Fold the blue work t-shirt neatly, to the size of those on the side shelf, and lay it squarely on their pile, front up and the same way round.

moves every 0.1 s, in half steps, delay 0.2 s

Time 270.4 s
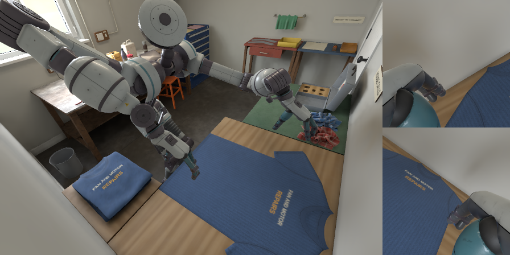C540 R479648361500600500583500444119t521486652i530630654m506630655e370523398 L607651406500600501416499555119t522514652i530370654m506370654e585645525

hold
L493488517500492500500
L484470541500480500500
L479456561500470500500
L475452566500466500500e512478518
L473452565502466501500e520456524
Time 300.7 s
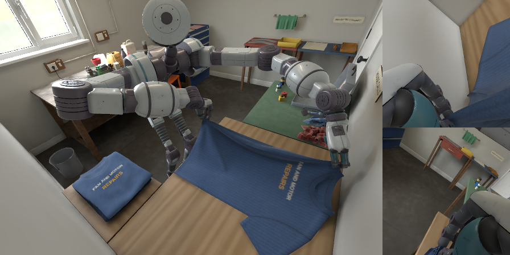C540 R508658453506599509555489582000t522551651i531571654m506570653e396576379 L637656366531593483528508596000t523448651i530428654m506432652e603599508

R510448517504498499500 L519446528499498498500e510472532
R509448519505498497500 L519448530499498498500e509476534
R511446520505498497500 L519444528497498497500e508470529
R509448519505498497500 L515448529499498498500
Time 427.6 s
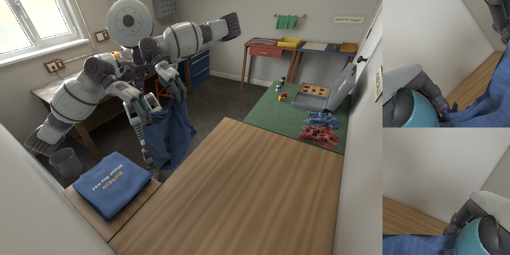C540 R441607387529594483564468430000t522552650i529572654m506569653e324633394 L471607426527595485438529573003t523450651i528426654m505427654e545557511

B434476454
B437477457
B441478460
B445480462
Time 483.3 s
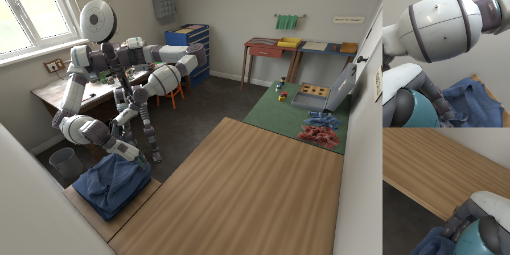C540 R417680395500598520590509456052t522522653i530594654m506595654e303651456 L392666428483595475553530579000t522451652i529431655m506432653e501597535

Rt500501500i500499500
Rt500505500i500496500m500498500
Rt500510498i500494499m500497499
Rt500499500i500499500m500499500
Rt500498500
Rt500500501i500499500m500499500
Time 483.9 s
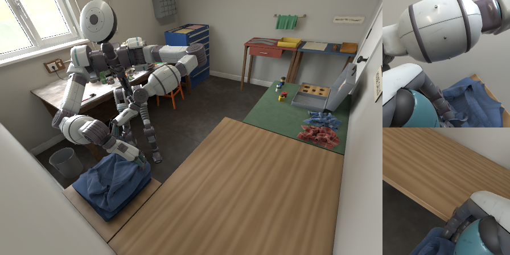C540 R417680395500598520590509457041t522529653i530589654m506592654e303651456 L392666428483595475553530579000t522451652i529431655m506432653e501597535

Rt500507500i500495500m500498500
Rt500509498i500494499m500497499
Rt500508498i500495499m500496499
R499500502t500506499i500495499m500496500
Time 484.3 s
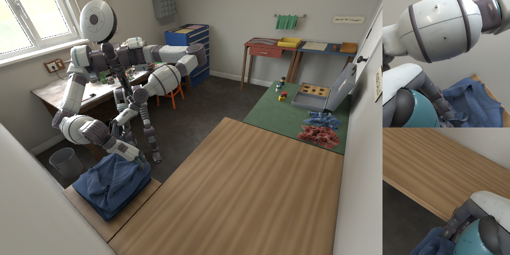C540 R417680395500598520590509457039t522530653i530587654m506591654e303651456 L392666428483595475553530579000t522451652i529431655m506432653e501597535

Ri500497500
Rt500503500i500497500m500498500
Rt500503500i500497500m500497500
R500498500t500503500
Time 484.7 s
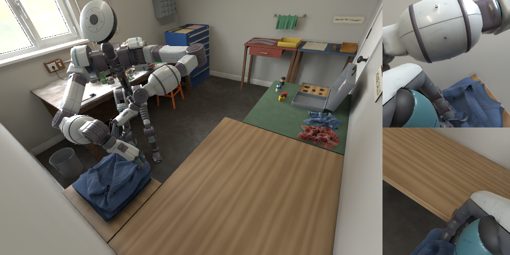C540 R417680395500598520590509456025t522539651i530581653m506587654e303652456 L392666428483595475553530579000t522451652i529431655m506432653e501597535

Rt500503500i500497500m500497500
R498496499t500503500i500497500m500497500
R498496501t500503500i500497500m500497500
Rt500503500i500497500m500497500
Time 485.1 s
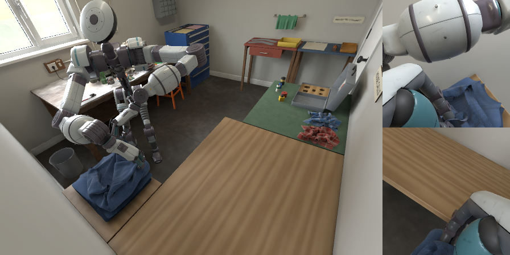C540 R417679395500598520590509456019t522542651i530578653m506584654e303651456 L392666428483595475553530579000t522451652i529431655m506432653e501597535

R500496500t500503499i500497499m500497499
R500496500t500503499i500497499m500497499
hold
R500498500t500502500
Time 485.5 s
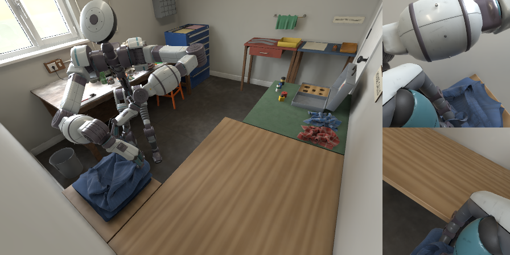C540 R416679395500598520590509456012t522545651i530575653m506580654e302651456 L392666428483595475553530579000t522451652i529431655m506432653e501597535

R500498500i500499500
Rm500499500
Ri500498500
Rt500502500m500498501
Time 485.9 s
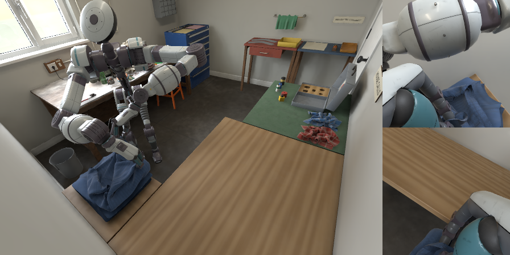C540 R416678395500598520590509456008t522547651i530573653m506578653e302651456 L392666428483595475553530579000t522451652i529431655m506432653e501597535

hold
Ri500498500m500498500
Rt500503499i500497500m500498499
hold
Rt500504499m500498500
Ri500497499
R500496500
R498486499t500504499m500498500
R497470497e494482492
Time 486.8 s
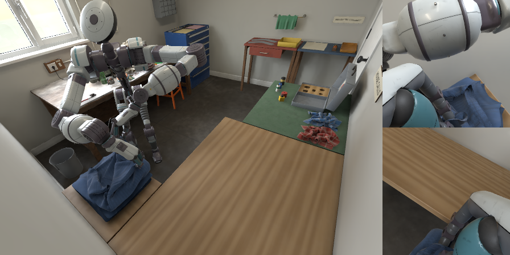C540 R416678395500598520590509456004t522548651i530571653m506575653e302651456 L392666428483595475553530579000t522451652i529431655m506432653e501597535

R493456494i500497499e493474490
R488446492498504499500t500505499i500496499
R482440491492514498500
R476442489488522497500
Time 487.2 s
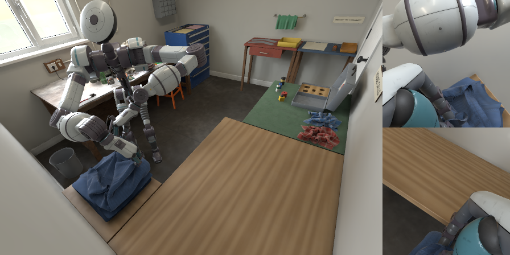C540 R416673394500598520590509456003t522549651i530571653m506573654e302648455 L392666428483595475553530579000t522451652i529431655m506432653e501597535

R476452489489524495500m500498499
R480464490491522495500t500505498i499495499
R486476492492518498500
R491484493494512498500
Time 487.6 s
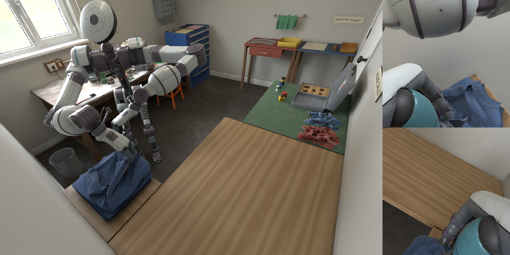C540 R412661392504599513583504445003t522549652i530571653m506573654e296645454 L392666428483595475553530579000t522451652i529431655m506432653e501597535

R495492496
hold
hold
hold
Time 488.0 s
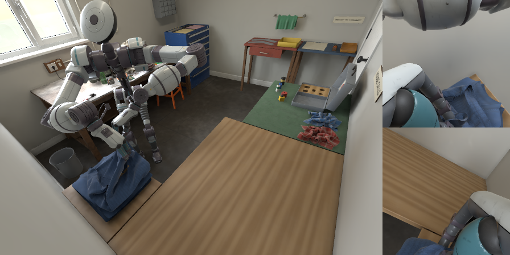C540 R409657390507599508578500437002t521548652i529570654m506573653e292645454 L392666428483595475553530579000t522451652i529431655m506432653e501597535

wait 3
R495494495 L503492497
R491486489498502499500 L505482495500498500500
R485476481 L511470491501496498500
R480470476499502498500 L513462489501494498500
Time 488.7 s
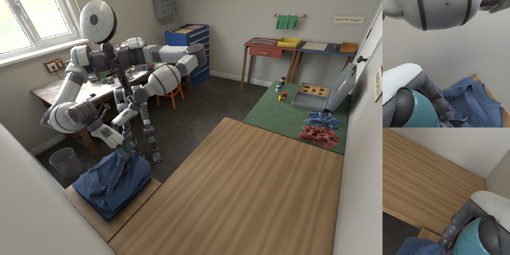C540 R409657390507599508578500437002t521548652i529570654m506572653e292645453 L392666428483595475553530579000t522451652i529431655m506432653e501597535

R474460468497504497500 L517450484502492499500
R469454462497504497500 L519444483502492499500e496456505
R467448462497504497500e486466490 L520438481501492496500
R467450462497504497500 L522438481501492496500
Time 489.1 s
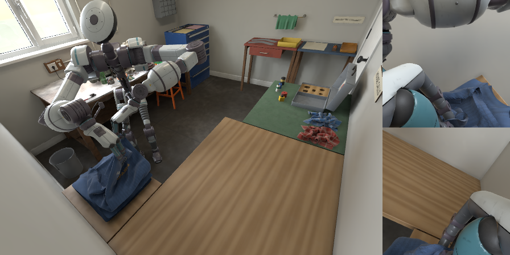C540 R405651385508599507577498436002t521548652i529570654m506572653e290642453 L395658426485596475550529581000t522451652i529431655m506432653e501592536

R469446462497506497500 L520434481501492496500
R470452465497504497500 L521440483503492497500
R470446465497504497500 L520438481503490497500
R470446465495504496500 L518438480501490496500
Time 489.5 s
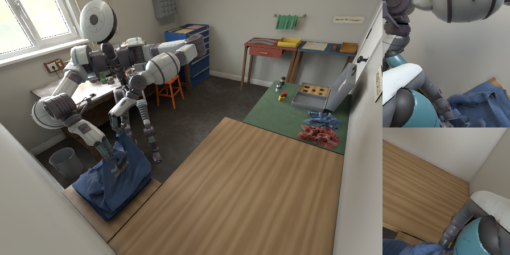C540 R398641377510599504574495433002t521548652i529570654m506572653e288636451 L399645422488596475546527584000t522451652i529431655m506432653e499583537

R470446467495504496500 L516436482499490496500e491464502
R469444469495504496500 L515436483499490496500e489462501
R470444473493504494500 L513436485499490496500e489462501
R472442473493504494500 L513436485499490496500e488464499
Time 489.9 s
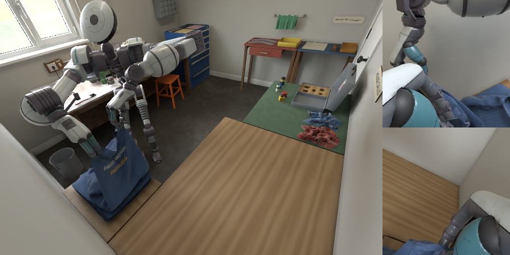C540 R392630370513599501572492432002t521548652i529570654m506572653e287630450 L403632418492597475541526588000t521451652i529431655m506432653e498577537

R474442476491504493500 L513434483500490494500e487466496
R475440478491504493500 L511436482500490494500e485464496
R474440480490502491500 L509436484498488493500e483464495
R474436482490502491500 L508434486498488493500e481462495
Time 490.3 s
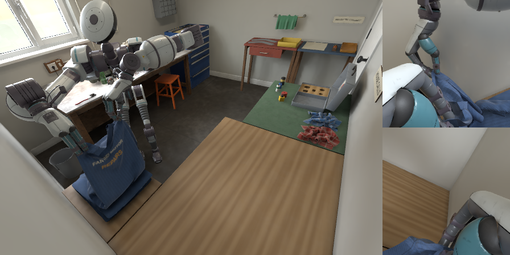C540 R387618364517598496570485430002t521548652i529570654m506572653e284624449 L406619415497597475535525590000t521451652i529431655m506432653e496569537

R473438484490502491500 L506434485498488493500e481464495
R475434485490502491500 L506432485498488493500e478458496
R477436487490502491500 L506434485498488493500
R477436487488502490500 L506434485496490493500e482478489
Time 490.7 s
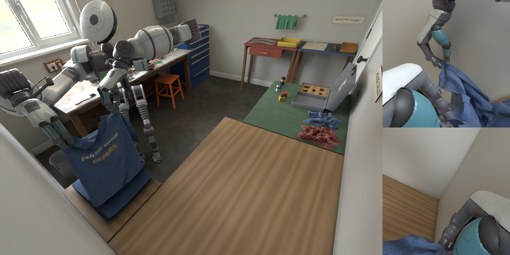C540 R381605360523597489568476430002t521549652i529570654m506572653e281620449 L408605412503596473529525593000t521451652i529431655m506432653e492562536

R480444488490502491500 L506444487498490493500e488496484
R484454489491502493500 L505454489498492493500e489496487
R488466492495502495500 L505466491499494496500
R491474495 L502474494499496498500
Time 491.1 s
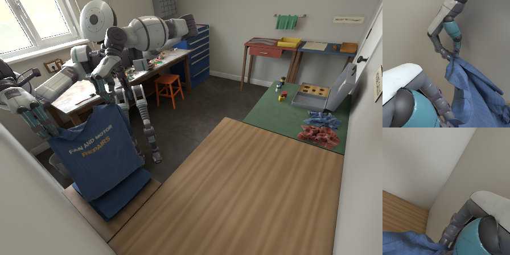C540 R377592357529594482565467432002t521549652i529570654m506572653e279617449 L409592409509596472523525594000t521451652i529431655m506433653e488557534

R494486498499500498500 L501486498
L500496500499498498500
R500500500498500499500
L498500499500500500500
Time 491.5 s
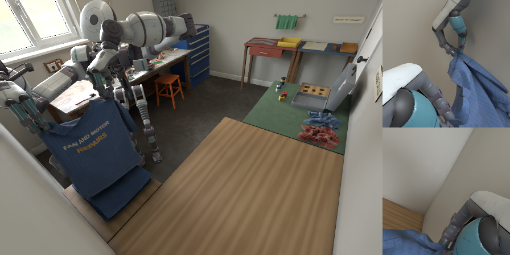C540 R375586356531593480564464432002t521549652i529570654m506572653e278615448 L410587407512595472520525595000t521451652i529431655m506433653e486556533

hold
hold
hold
hold
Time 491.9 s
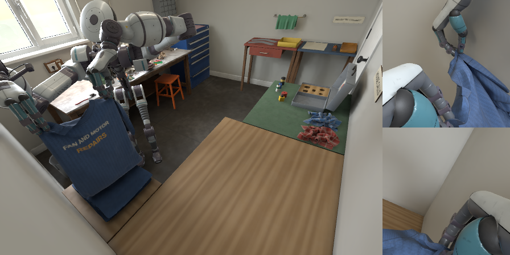C540 R375586356531593479564463432002t521549652i529570654m506572653e278615449 L410587407512595472520526595000t521451652i529431655m506433653e486556532

hold
hold
hold
R500500500 L501498502
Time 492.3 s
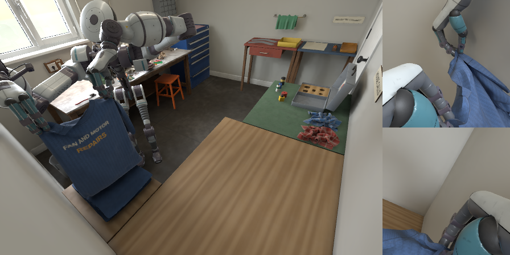C540 R375586356531593479564463432002t521549652i529570654m506572653e278615449 L410587407512595472520526595000t521451652i529431655m506433653e486556533

hold
hold
hold
hold
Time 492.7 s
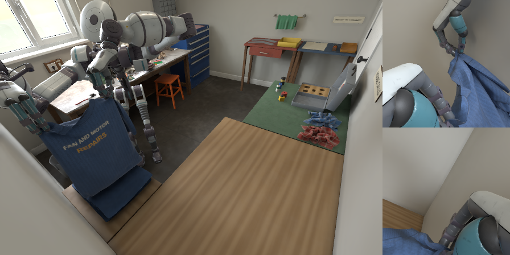C540 R375586356531593479564463432002t521549652i529570654m506572653e278615449 L410586408512595472520526595000t521451652i529431655m506433653e486556533

hold
hold
L500500500
hold
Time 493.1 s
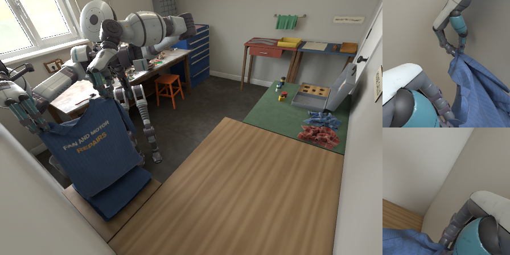C540 R375586356531593479564463432002t521549652i529570654m506572653e278615449 L410586408512595472520526595000t521451652i529431655m506433653e486556533

hold
hold
hold
hold
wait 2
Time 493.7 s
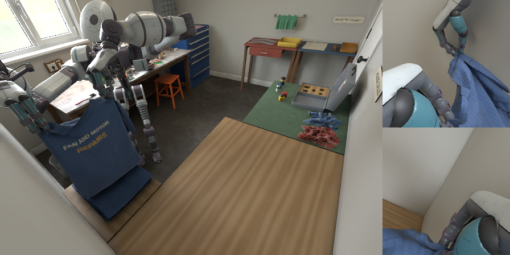C540 R375586356531593479564463432002t521549652i529570654m506572653e278615449 L410586408512595472520526595000t521451652i529431655m506433653e486556533

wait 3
R496492507502502499500 L501492502498496499500
R491484516503506497500 L505484505496492501500
R486474527504510493500 L506472508492486500500e503498505
R481468536507512491500 L509462511490480499500e502504501
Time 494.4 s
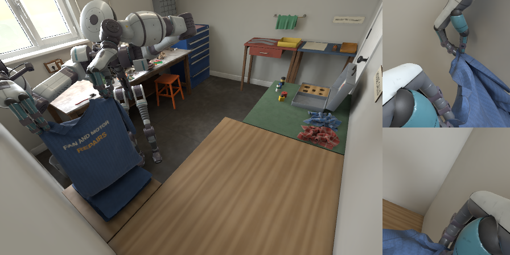C540 R375586357532593480563463431002t521549652i529570654m506572653e278615449 L410586408513595471518526595000t521451652i529431655m506433653e486555533

R475458545510514488500e467496505 L511454513486474498500e499496502
R471454552510516486500e463494506 L512452516484472500500e498496501
R468450555510516486500 L510448517484470500500e497498497
R469456558512518487500 L512452518485470500500e493496494
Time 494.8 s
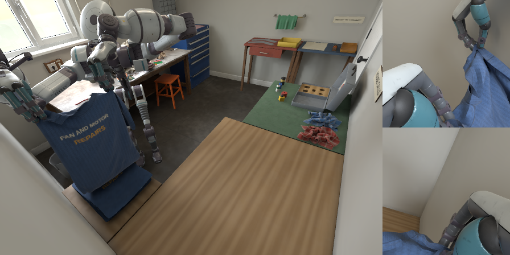C540 R371578365537591481553463424002t521549651i529570654m506572653e273615449 L413578410517592465504534594000t521451652i529431655m506433653e487555534

R472458556510518486500 L510456517484472504500e494498492
R472462556508520486500 L508462517485474508500e498506491
R472468556506520487500 L505468520486478513500e504512495
R471470558503522488500 L502472521487484517500e507508504
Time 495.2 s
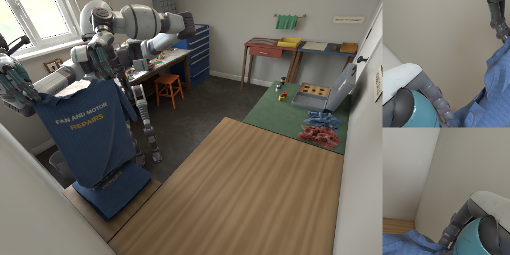C540 R365569377543588481538463415002t521549651i529570654m506572653e265615451 L415568413522589459484545588000t521451652i529431655m506433653e486555533

R473474559501522490500 L502476523486486521500e513506514
R473478561498524491500 L499480525487490525500e516510517
R473484561498524491500 L497484526486492529500t502492498e521516521
R475488559498526491500 L495488526487494532500e523520521
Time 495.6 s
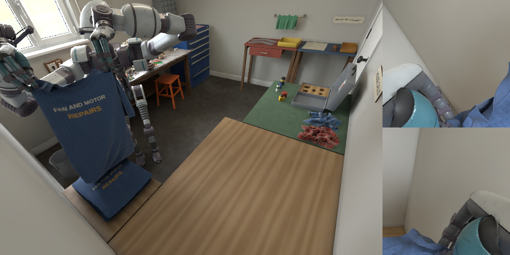C540 R360563388548584474521461410002t521549651i529570654m506572653e259616453 L415562417515587452468550581000t521451652i529431655m506433653e488557534

R475490559496526493500 L495492526486494534500e524524519
R476492558495526495500 L495496526487496532500i500507497m500501500e523524521
R479494552495522495500 L494496523488496528500
R482496543497518495500 L492498521489496524500
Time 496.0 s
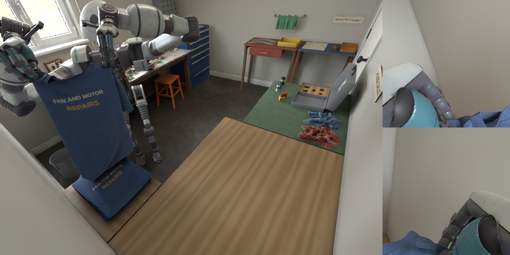C540 R354560400547580463501457410002t521549651i529570654m506572653e253616455 L414560422497583444453548574000t520450652i529430655m506433653e492561538

R487498532499514496500 L492498514493496519500
R490498520501510498500 L495500509495498511500
R497500512500506500500
L499502502499500502500
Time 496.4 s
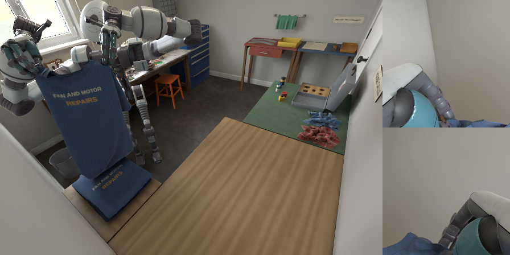C540 R351559409546577455488455411002t521549651i529570654m506572653e251616456 L412559426486578438444545569000t520449652i530430655m506434653e496565540

hold
hold
hold
B500500506
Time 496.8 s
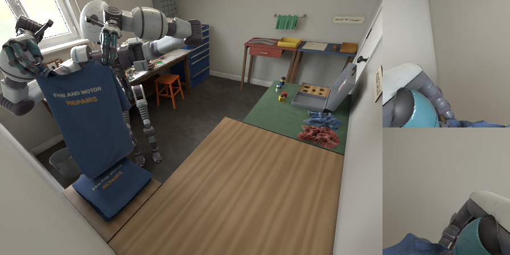C540 R350559409545577454486455412002t521549651i529570654m506572653e251615456 L412559426485577438443544569000t520449652i530430655m506434653e496566541

B501499517
B502498531
B502497544
B503496555
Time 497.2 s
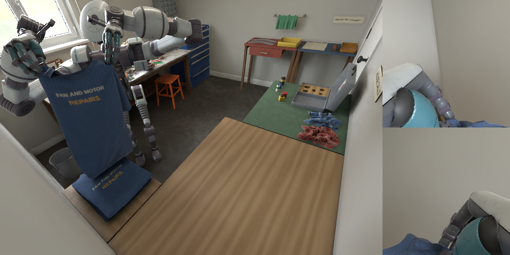C540 R356559409546577456489455411002t521549651i529570654m506572653e254615454 L416559428487577438441545567000t520449652i530430654m506434653e497566544

B503496564
B504495572
B504495577
B504495580
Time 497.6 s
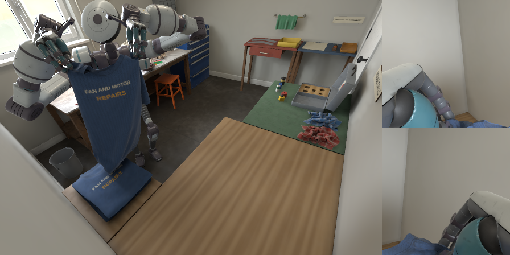C540 R386559413553577464504455411002t521549651i529570654m506572653e276615441 L442559441497577436431544557000t520449652i530430654m506434653e503566566

B504495579
B504495577
B504495573
B503496566
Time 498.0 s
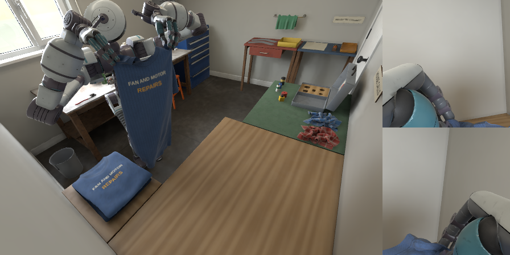C540 R426559426559577477524455414002t521549651i529570654m506572653e312615428 L475559466511577437420544540000t520449652i530430654m506434653e505566601

B503497556
B502497545
B502498533
R497500497 B501499519
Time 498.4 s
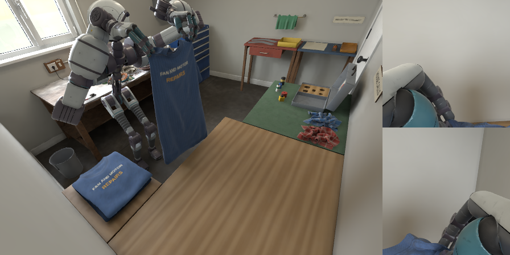C540 R455559442563577488539455419002t521549651i529570654m506572653e344615424 L495559491523577440414544525000t520449652i530430654m506434653e501566631

hold
hold
hold
hold
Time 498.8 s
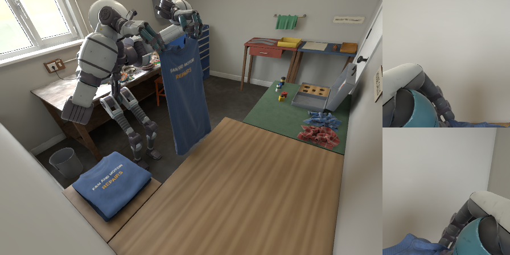C540 R462559447563577491543455421002t521549651i529570654m506572653e355615424 L500559498525577441413544520000t520449652i530430654m506434653e498566640

hold
hold
R500510500502500501500 L500510500499500502500
R499524498503500503500 L499524498501500504500
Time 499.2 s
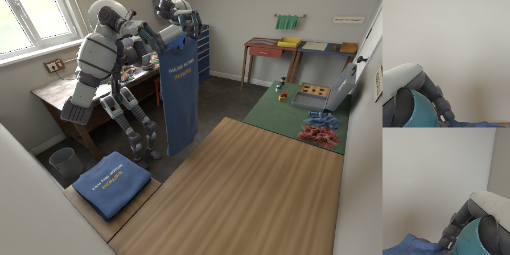C540 R461559447563577491542455421002t521549651i529570654m506572653e354615424 L500559498525577441413544520000t520449652i530430654m506434653e498566640

R498540493507500504500 L499540496502498507500
R498552491509500505500 L502552494501498511500
R499566489511500505500 L500566494503498513500e507520498
R501578488512500508500 L500578494504498516500e508524500
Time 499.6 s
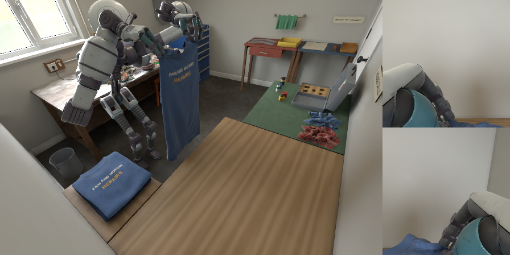C540 R461565446562578493543459420002t521549651i529570654m506572653e353618424 L500565497523578442411541520000t520449652i530430654m506434653e499568640

R501582488514500508500 L498580493504498516500e509528496
R499584489514500508500 L500584492504498516500e512536495
R499584487512500508500 L500584492503498513500e510534494
R501584488512500510500 L500584492503498513500e508530494
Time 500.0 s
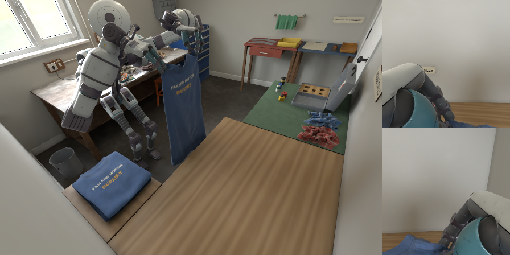C540 R461581444558581501545469416002t521549651i529570654m506572653e349627424 L499581496515582444407531520000t520449652i530430654m506434653e500573639

R501584488512502510500 L500584492504498514500e508528494
R501582490510502507500 L502582492504498514500
R501584490510502507500 L502584492504496514500
R501584488510502507500e469536506 L500584492504496514500e507534490
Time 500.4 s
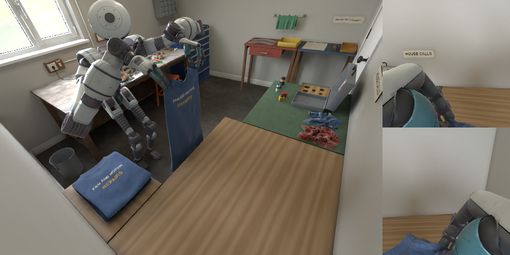C540 R461599442554584508546479414002t521549651i529570654m506572653e343636425 L499599494508584446404521519000t520449652i530431654m506434653e502580638

R502584486510502507500e469532506 L500584492505496512500e507532490
R499584487510504509500e471532506 L500584492503496511500e507534490
R501584490510504509500 L501584490503496511500e508534488
R501584490508504508500 L503586490505496512500e506534487
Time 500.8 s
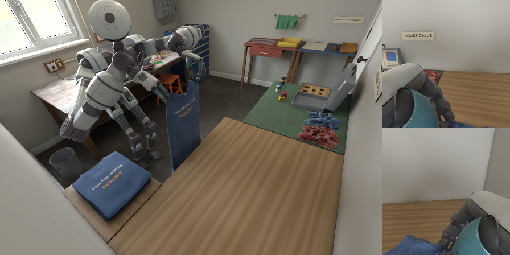C540 R461617440549586513545488412002t521548651i529570654m506572653e336645426 L499617492502586449402512517000t520449652i530431654m506434653e504587635

R501590490509504507500 L502590492506496510500e506536487
R501592488509504507500 L502592492506496510500e505540483
R501594488508506508500 L501594490504494509500e505538483
R501594488508506508500 L501596490503494511500
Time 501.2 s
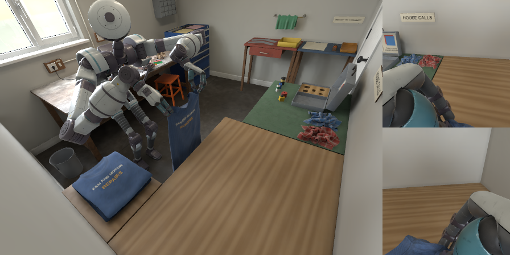C540 R461635438545587518543496410002t521548651i529570654m506572653e331651429 L499635490497588452401504515000t519449652i530431654m506434653e505594632

R501590488507506506500 L503588488504494509500
R501592490507506506500 L504592493506494510500e502540478
R503588488506506508500 L505586491504494509500e501538482
R506582487506506508500 L505582489504494509500e501534482
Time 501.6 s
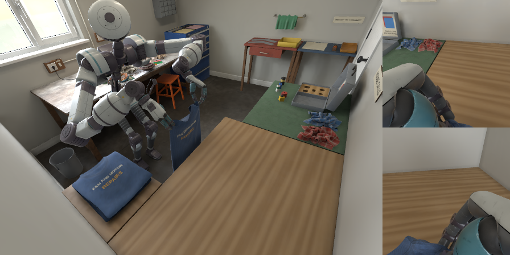C540 R461654436541589521540503408002t521548651i529570654m506572653e327659432 L500655488492589455401496510000t519449652i530431654m506434653e506603629

R508574488507506506500 L508576488504494507500e500532477
R511570484507506506500 L510570486505494505500e500532477
R522562479505506504500 L522560479503494505500e499528475
R535552472503506503500 L535552472503494505500e498524470
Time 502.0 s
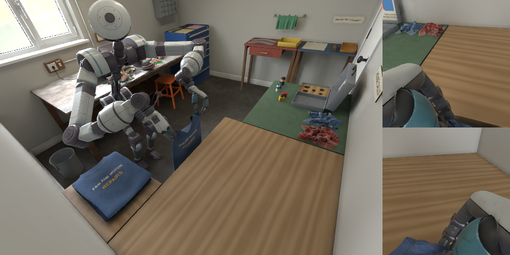C540 R462671433538589524536510407002t521548651i529570654m506572653e325665435 L501672486488589457401490506000t519449652i530431654m506434653e506610624

R545542467503506503500 L547542467501494504500e498518468
R548532464501504502500 L547534465501496504500e498516468
R542522470501504502500 L541522472e498512477
R529512479 L531512480500498500500e498508479
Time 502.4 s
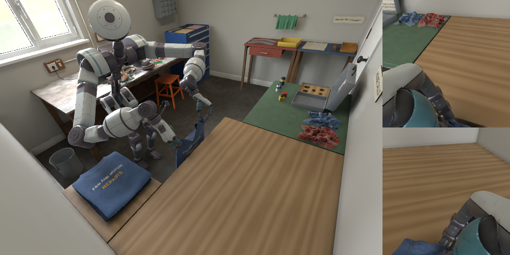C540 R469682427536590526532514406002t521548651i529570654m506572653e330668437 L508682480486590458401486502000t519449652i530431654m506434653e506615618

R515504490 L515504490e499502489
hold
hold
hold
